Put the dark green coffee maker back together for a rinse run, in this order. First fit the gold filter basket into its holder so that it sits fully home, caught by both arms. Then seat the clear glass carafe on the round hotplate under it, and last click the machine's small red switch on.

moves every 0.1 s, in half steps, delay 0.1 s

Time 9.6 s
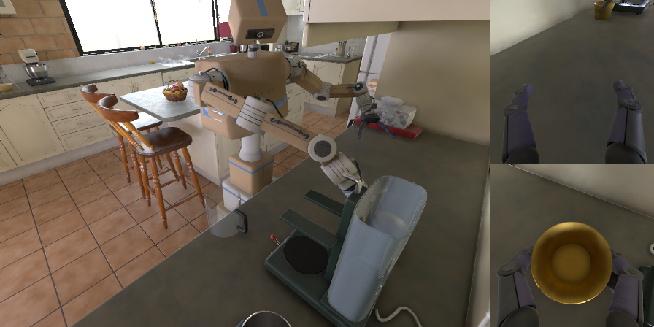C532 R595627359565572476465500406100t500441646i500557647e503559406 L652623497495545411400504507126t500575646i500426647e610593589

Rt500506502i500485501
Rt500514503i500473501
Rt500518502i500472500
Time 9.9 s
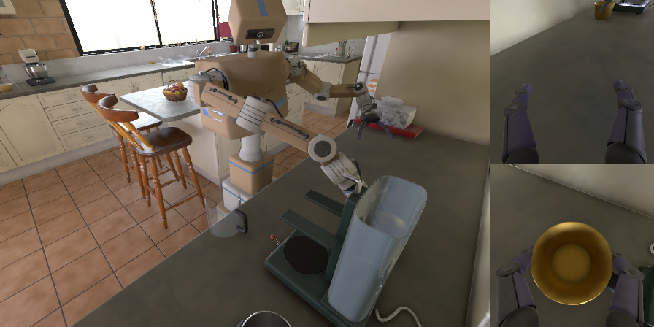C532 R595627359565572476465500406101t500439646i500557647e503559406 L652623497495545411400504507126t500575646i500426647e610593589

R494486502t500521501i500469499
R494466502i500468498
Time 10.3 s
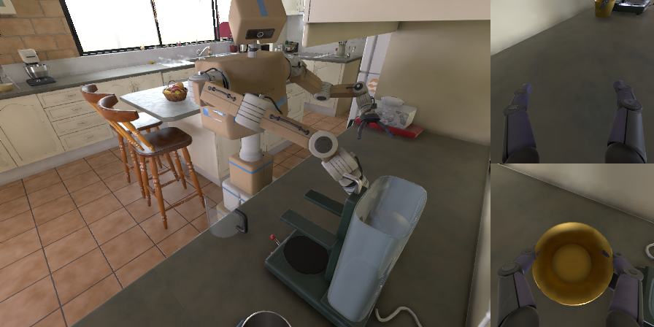C532 R595623359565572476465500406097t500443647i500557646e503557405 L652623497495545411400504507126t500575646i500426647e610593589

R472426516500506500500
R456424524501508502500
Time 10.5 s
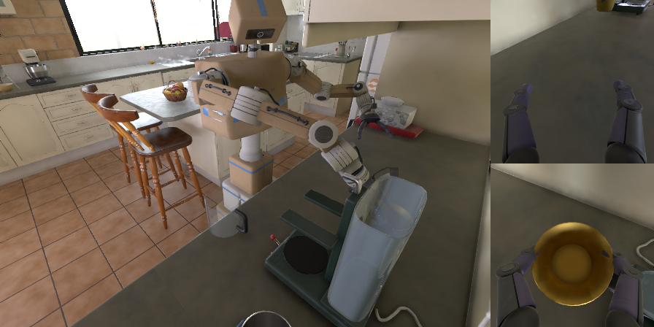C532 R594615360565572474463500407097t500443646i500557646e500551403 L652623497495545411400504508126t500575646i500426647e610593589

R442426528503512501500
R432426534502514499500
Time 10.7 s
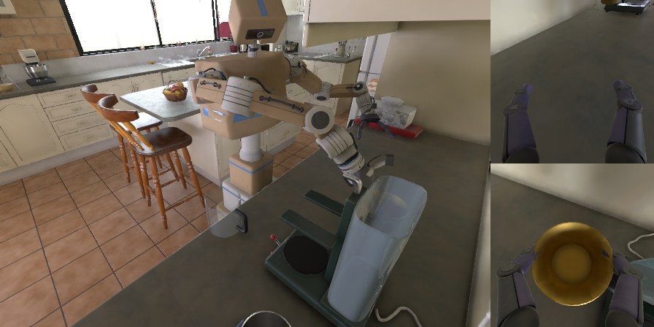C532 R589607363564572472460500408097t500443646i500557646e494544399 L652623497495545411400504508126t500575646i500426647e610593589

R428430537501514502500
R427428538501514502500
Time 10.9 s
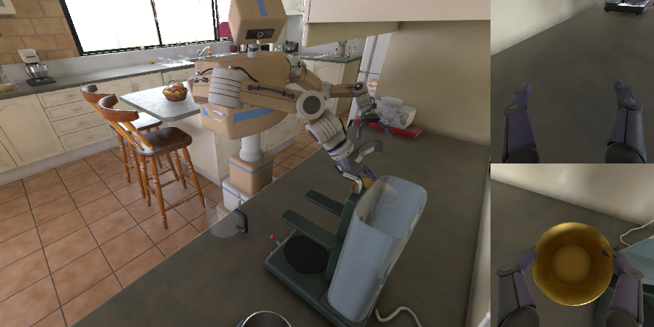C532 R581600367563571469455500411097t500443646i500557646e486537396 L652623497495545411400504508126t500575646i500426647e610593589

R427430535501516502500
R427432530501516502500
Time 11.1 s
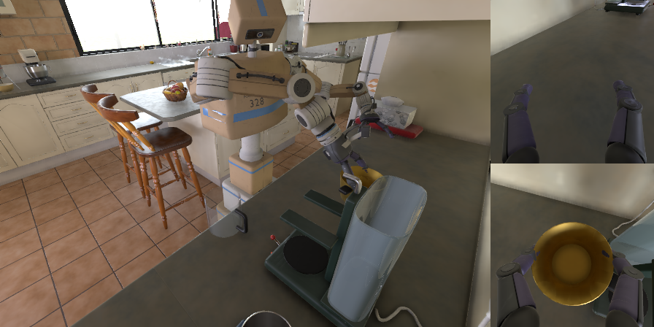C532 R574592370561571465450500413097t500443646i500557646e479531395 L652623497495545411400504508126t500575646i500426647e610593589

R425434520501516502500
R421440503502516503500
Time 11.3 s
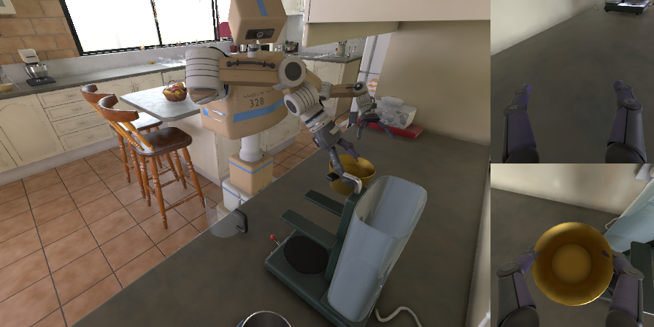C532 R566585373559571462445500416097t500443646i500557646e473526396 L652623497495545411400504508126t500575646i500426647e610593589

R423446483502518503500
R426458462501518502500
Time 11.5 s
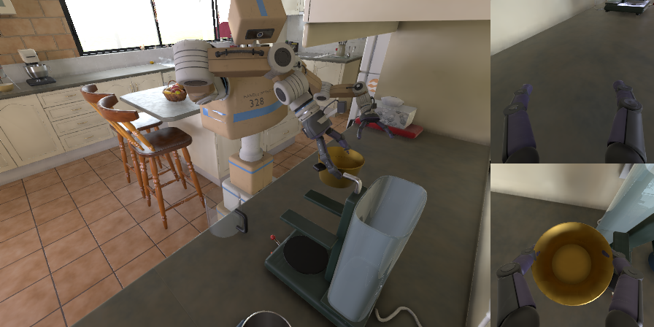C532 R558579373556572458440500420097t500443646i500557646e467522396 L652623497495545411400504508126t500575646i500426647e610593589

R432470446503514501500
R442482435503512501500
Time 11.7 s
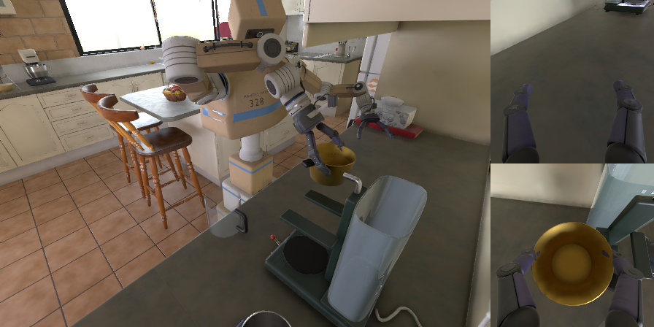C532 R550575368553572455436500424097t500443646i500557646e461521396 L652623497495545411400504508126t500575646i500426647e610593589

R450490433500512500500
R461496439498510501500
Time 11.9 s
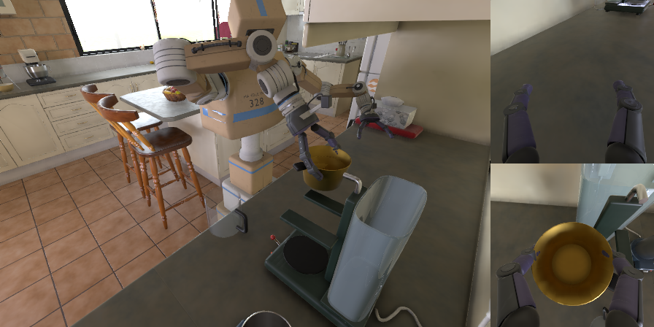C532 R545573361551572454432501426097t500443646i500557646e456522396 L652623497495545411400504508126t500575646i500426647e610593589

R475498457
R487498480500502500500
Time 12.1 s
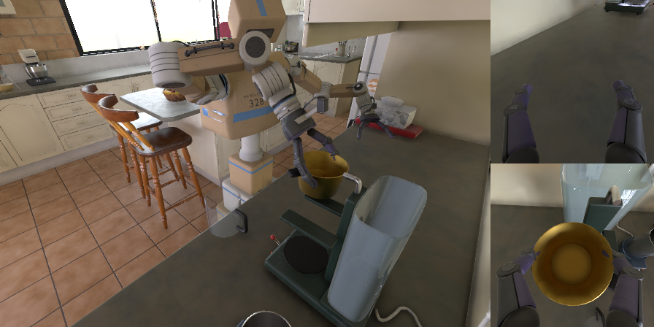C532 R541573354550572452430500428097t500443646i500557646e453523395 L652623496495545411400504507126t500575646i500426647e610593589

R494496494
hold
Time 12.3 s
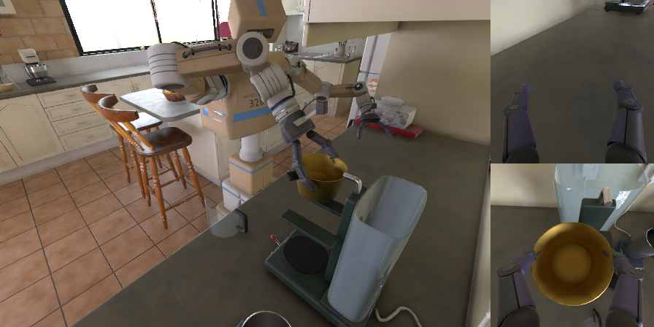C532 R540574353550572452430501429097t500443646i500557646e452524395 L652623496495545411400504507126t500575646i500426647e610593589

hold
R497498502
hold
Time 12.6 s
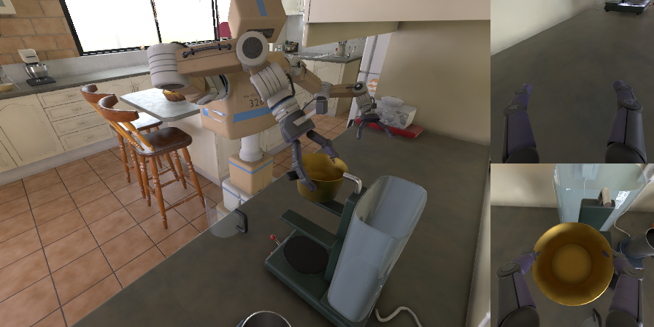C532 R540573353550572452430500429097t500443646i500557646e452524395 L652623497495545411400504507126t500575646i500426647e610593589

R494500494e502494503
R490502480e498500501
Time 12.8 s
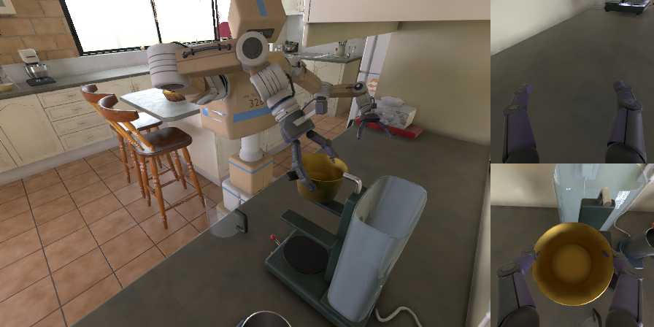C532 R540574353550572452430500429097t500443646i500557646e452524395 L652623497495545411400504507126t500575646i500426647e610593589

R485504469
R482506464
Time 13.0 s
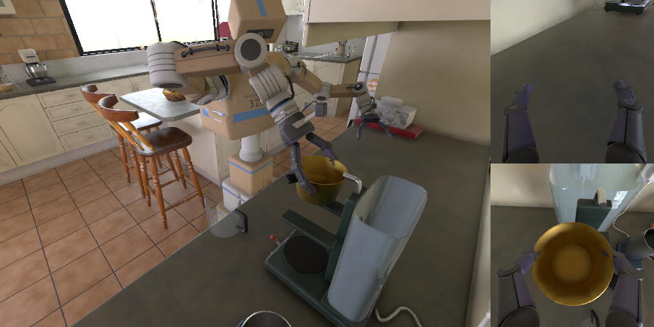C532 R539574350549572452430500429097t500443646i500557646e452523395 L652623497495545411400504507126t500575646i500426647e610593589

R482508469
R485510474
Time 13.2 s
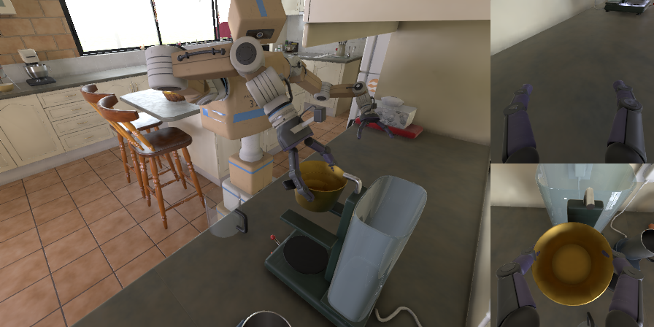C532 R537575346549572452430501429097t500443646i500557646e451525395 L652623496495545411400504507126t500575646i500426647e610593589

R489512483
R493512493
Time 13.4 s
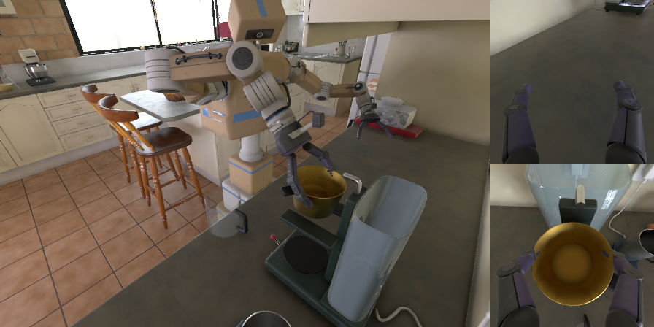C532 R536577343550572452430501429097t500443646i500557646e450526394 L652623496495545411400504507126t500575646i500426647e610593589

R497510499
hold
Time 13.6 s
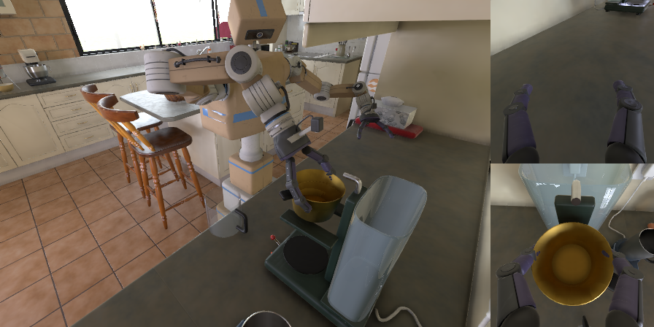C532 R536578343549572452430500429097t500443646i500557646e449527394 L652623496495545411400504507126t500575646i500426647e610593589

R497498502
hold
